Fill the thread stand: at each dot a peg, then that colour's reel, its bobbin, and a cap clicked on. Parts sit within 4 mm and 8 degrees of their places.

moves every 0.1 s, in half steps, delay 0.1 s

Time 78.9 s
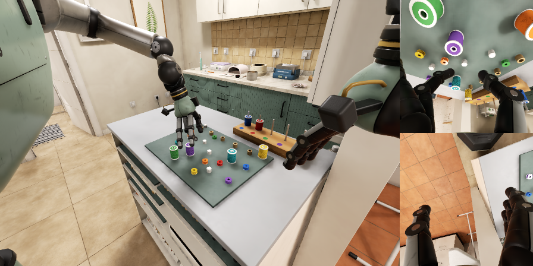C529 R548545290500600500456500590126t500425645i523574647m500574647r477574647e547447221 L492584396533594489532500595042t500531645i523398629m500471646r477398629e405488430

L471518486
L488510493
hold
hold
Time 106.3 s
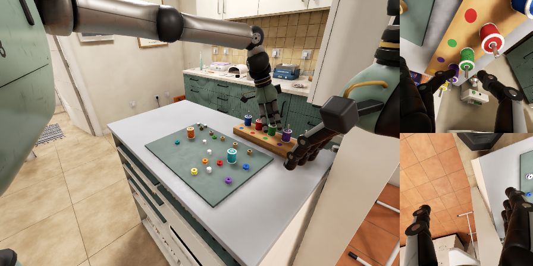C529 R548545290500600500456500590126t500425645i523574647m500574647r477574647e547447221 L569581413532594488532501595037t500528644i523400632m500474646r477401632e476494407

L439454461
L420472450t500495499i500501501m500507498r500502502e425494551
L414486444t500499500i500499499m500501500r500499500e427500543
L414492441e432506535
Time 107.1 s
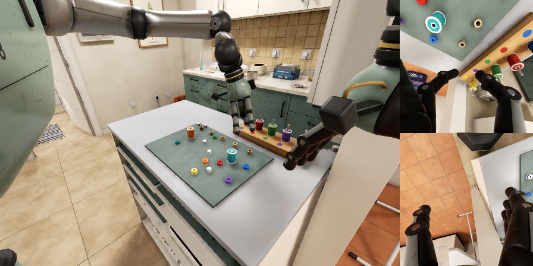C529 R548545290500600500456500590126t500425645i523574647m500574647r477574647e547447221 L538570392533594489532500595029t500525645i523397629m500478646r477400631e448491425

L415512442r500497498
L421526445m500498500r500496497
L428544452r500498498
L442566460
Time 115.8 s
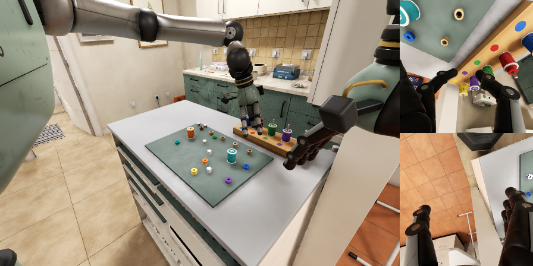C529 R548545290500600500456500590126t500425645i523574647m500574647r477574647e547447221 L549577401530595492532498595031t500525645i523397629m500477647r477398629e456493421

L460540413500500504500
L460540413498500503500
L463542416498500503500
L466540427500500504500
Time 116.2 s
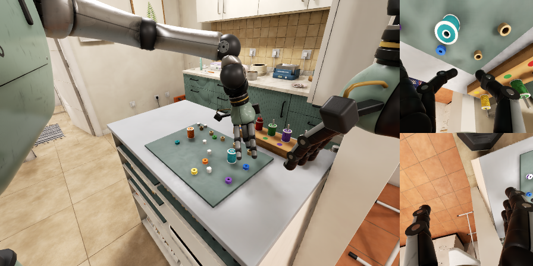C529 R548545290500600500456500590126t500425645i523574647m500574647r477574647e547447221 L539588380527596491532500595031t500525645i523397629m500477647r477398629e456499420

L472536440500500504500
L482530460
L488524477
hold
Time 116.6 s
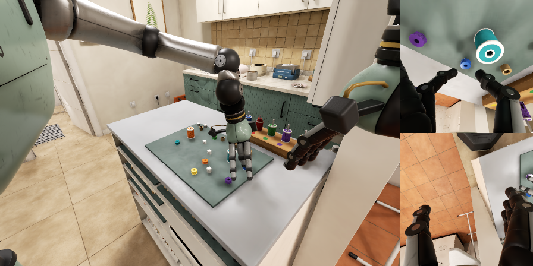C529 R548545290500600500456500590126t500425645i523574647m500574647r477574647e547447221 L534595370525596491532500595031t500525645i523397629m500477647r477398629e458505417

L497502498
hold
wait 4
L499498502
hold
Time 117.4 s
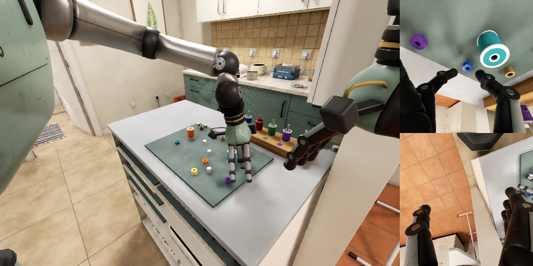C529 R548545290500600500456500590126t500425645i523574647m500574647r477574647e547447221 L534596369525596491532500595031t500525645i523397629m500477647r477398629e458506416

hold
L498500499
L498506499
L498514499t500497500m500502500
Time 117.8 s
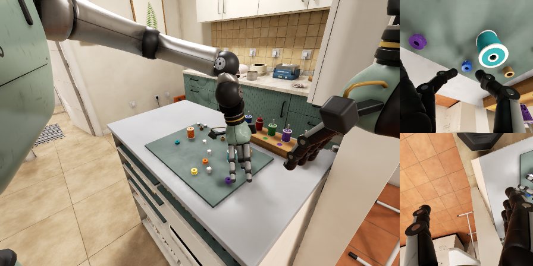C529 R548545290500600500456500590126t500425645i523574647m500574647r477574647e547447221 L534597369525596491532500595031t500525645i523397629m500477647r477398629e458506416

L498516499t500493500m500506500
L498512499t500490500m500509500
L498506499t500494500m500505500
L498502499t500493500m500506500e506498497
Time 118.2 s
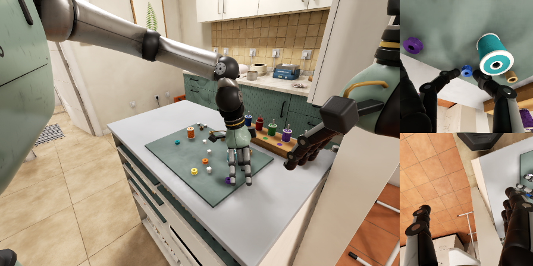C529 R548545290500600500456500590126t500425645i523574647m500574647r477574647e547447221 L534600369525596491532500595019t500519646i523397629m500482647r477398629e458507416

Lt500497498m500504498e505496499
Lt500494497i500502502m500509496r500503503
Lt500491496i500506505m500514494r500506505
Li500507506
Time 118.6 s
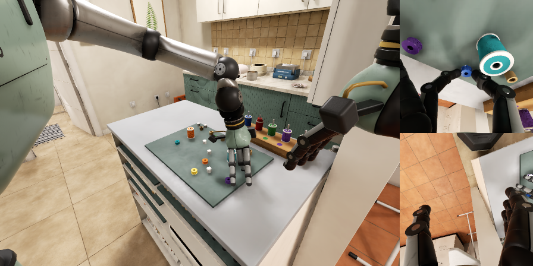C529 R548545290500600500456500590126t500425645i523574647m500574647r477574647e547447221 L534600369525596491532500595016t500518645i523398630m500484646r477399630e459507416

L498498499i500507505r500506505
L497486501i500506505r500506505
L499474506t500492497i500507505m500510496r500507505
L505466528t500495498i500507504m500506498
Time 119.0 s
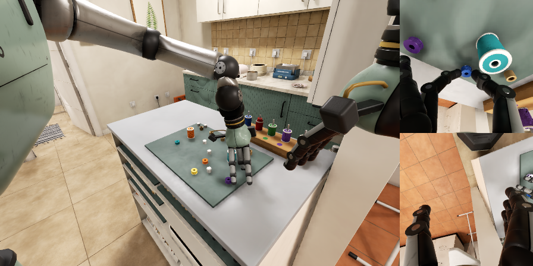C529 R548545290500600500456500590126t500425645i523574647m500574647r477574647e547447221 L534598369525596491532500595016t500517645i523406636m500484646r477406636e459506416

L511462553t500496499i500503502m500505499r500501501
L515460575i500502501r500501500
L516462585i500502501
L518460593i500502501r500500499
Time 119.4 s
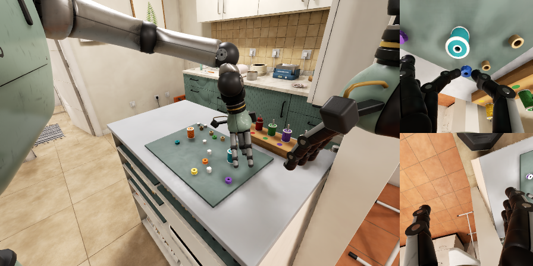C529 R548545290500600500456500590126t500425645i523574647m500574647r477574647e547447221 L537591382525596491532500595017t500518645i523411639m500483647r477410639e456502419

L519462592r500502501
L519462592
L519462592
L519460592
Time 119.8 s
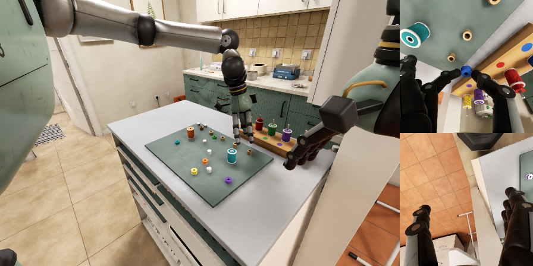C529 R548545290500600500456500590126t500425645i523574647m500574647r477574647e547447221 L541584400525596491532501595017t500518645i523413640m500483647r477412639e454496421

L519462592
L518464589
L518464589
L516470581
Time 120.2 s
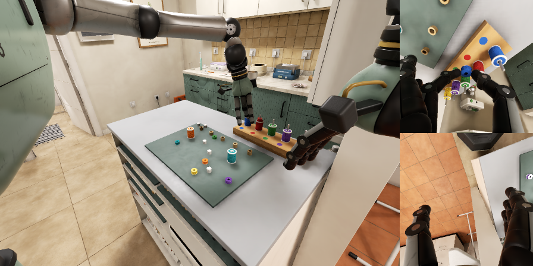C529 R548545290500600500456500590126t500425645i523574647m500574647r477574647e547447221 L547575422525596491532501595017t500518645i523413640m500483647r477413640e456491421

L513476570
L510488547m500507497
L505496531
L501500514m500506498r500499500
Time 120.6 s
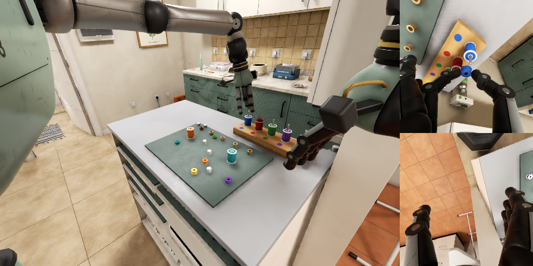C529 R548545290500600500456500590126t500425645i523574647m500574647r477574647e547447221 L550572436525596490532501595016t500518645i523413640m500484646r477413640e463487417

L499498502503500499500
L498498496
Li500499499r500499499
hold
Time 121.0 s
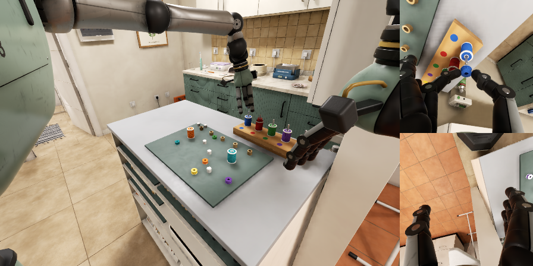C529 R548545290500600500456500590126t500425645i523574647m500574647r477574647e547447221 L550572437525596491532500595017t500518645i523413640m500483646r477411640e465487416

hold
L498498496r500501500
L496498495
hold
hold
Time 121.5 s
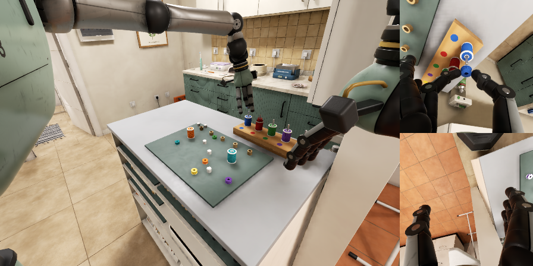C529 R548545290500600500456500590126t500425645i523574647m500574647r477574647e547447221 L550572437525597492532500595017t500518645i523412640m500483646r477412640e464487416

hold
L499510497
L500520496501500498500
L499522495
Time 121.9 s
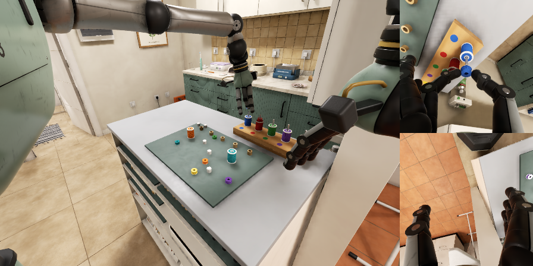C529 R548545290500600500456500590126t500425645i523574647m500574647r477574647e547447221 L550573437525596492532500595017t500518645i523412639m500483646r477412640e465487416

L497516498501500498500
L497516498
L497520498
L497522498
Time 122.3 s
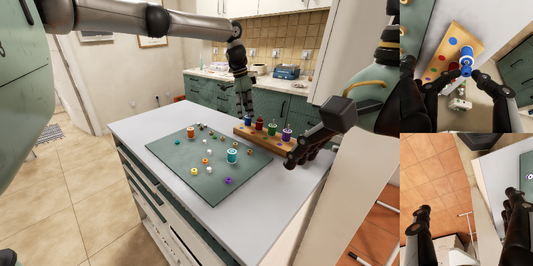C529 R548545290500600500456500590126t500425645i523574647m500574647r477574647e547447221 L550578437526596492532499595017t500518645i523412639m500483646r477412640e464490416

L497518498
L498512496
L498508496t500497499m500504499
Lt500499500m500502500
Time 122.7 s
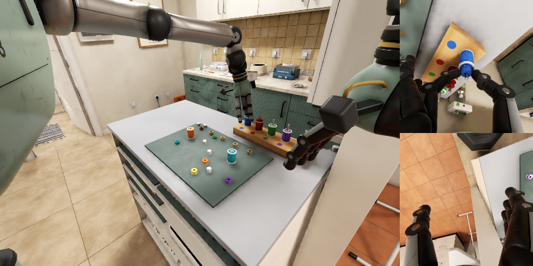C529 R548545290500600500456500590126t500425645i523574647m500574647r477574647e547447221 L550582437526596492532499595017t500518645i523412639m500483646r477412640e465492416

L497500498t500501500m500499500
L497500498
Lt500501500
Lt500501500m500499500
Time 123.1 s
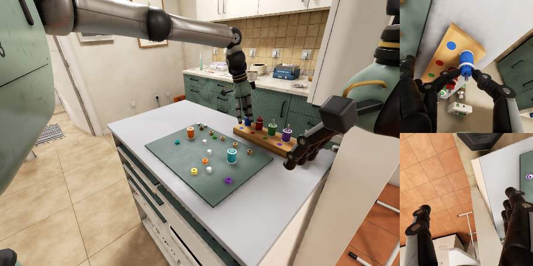C529 R548545290500600500456500590126t500425645i523574647m500574647r477574647e547447221 L550583437526596492532499595020t500519645i523412639m500482647r477412640e465493415

Lt500504500m500497500
Lt500507500i500495497m500494500r500495497
L497494498t500506500i500491494m500495500r500491494
L497480498i500490493m500497500r500490493
L498464496i500491493r500491493
L495444493i500494495r500493495e499468506
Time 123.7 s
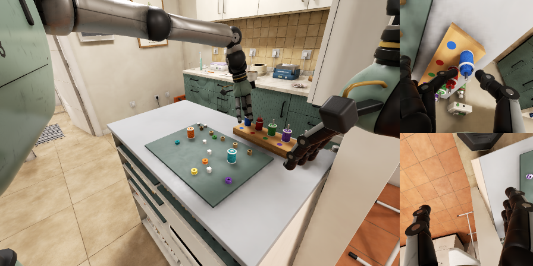C529 R548545290500600500456500590126t500425645i523574647m500574647r477574647e547447221 L550581437526596492532499595031t500525646i523405635m500477647r477405635e465492416

L490434481i500496496r500495496
L475456447499500497500i500497498
L465486413t500499500
L458508400r500498498
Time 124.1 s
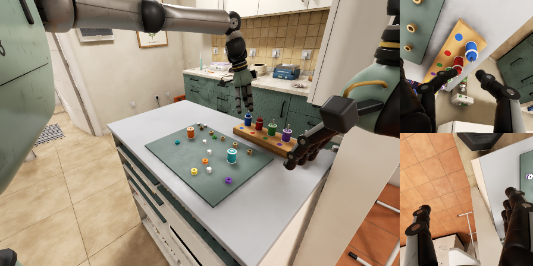C529 R548545290500600500456500590126t500425645i523574647m500574647r477574647e547447221 L548570431527596492532499595031t500526646i523398630m500477647r477399630e458487420

L460518397497500498500
L462522398
L463524400497500498500
L459526398e482520503
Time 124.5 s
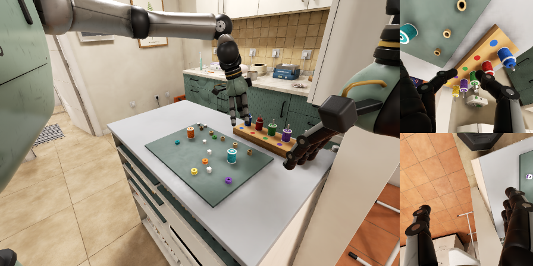C529 R548545290500600500456500590126t500425645i523574647m500574647r477574647e547447221 L541573413528596491532499595031t500525645i523397629m500477647r477400631e447491425

L460526401499502497500r500497497e490516501
L461526399499502497500
L459526398497500498500
L461526399497500498500
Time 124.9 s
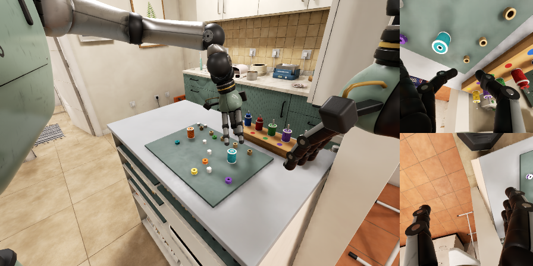C529 R548545290500600500456500590126t500425645i523574647m500574647r477574647e547447221 L531580389530595491532499595031t500525645i523397629m500477647r477400631e444495426

L462528402
L461530404498500499500
L461534406499500497500
L467538421499500497500
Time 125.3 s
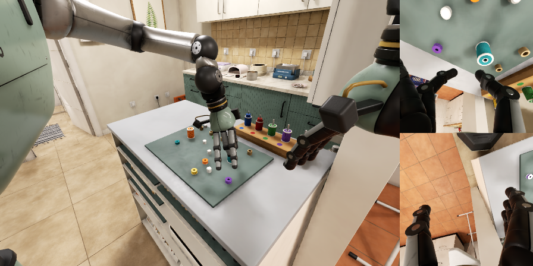C529 R548545290500600500456500590126t500425645i523574647m500574647r477574647e547447221 L522586368531594489532500595031t500525645i523397629m500477647r477400631e447501423

L476540438e517530487
L484536463498502499500e508522491
L492528482e501518494
L496514495e499508497
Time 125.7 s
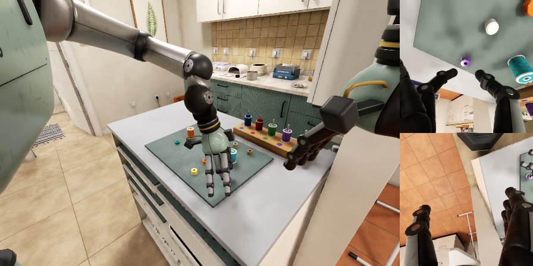C529 R548545290500600500456500590126t500425645i523574647m500574647r477574647e547447221 L517594354532594489532500595031t500525645i523397629m500477647r477400631e450508420

L497504498
hold
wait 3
L499498502
hold
